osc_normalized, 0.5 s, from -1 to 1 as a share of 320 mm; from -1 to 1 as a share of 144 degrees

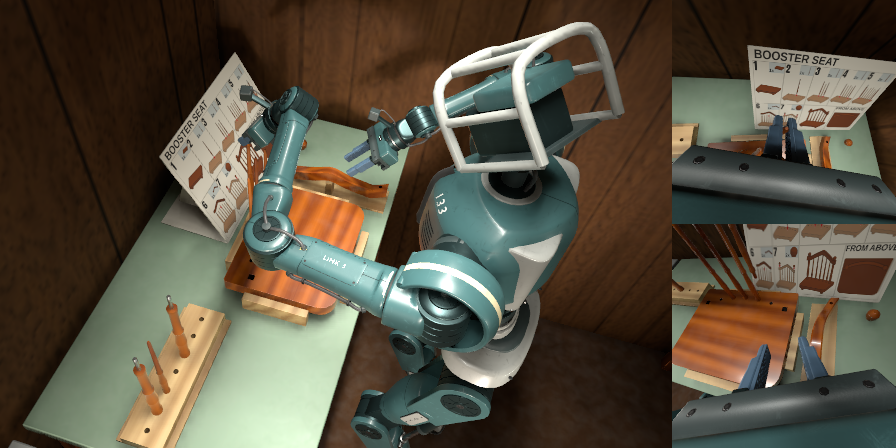R 404 -238 181, 63 40 -67, 53 -85 0, 40. L 592 -58 331, 64 -3 -77, -4 -100 0, 6. Base. Camera 35 763 1302, 22 -57 -79, -89 -44 7

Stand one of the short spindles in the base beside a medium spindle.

[0.000, 0.000, 0.000, 0.000, 0.000, 0.000, 0.28, -0.123, -0.139, -0.101, 0.002, 0.001, -0.012, 0.99, 0.000, 0.000, 0.000]
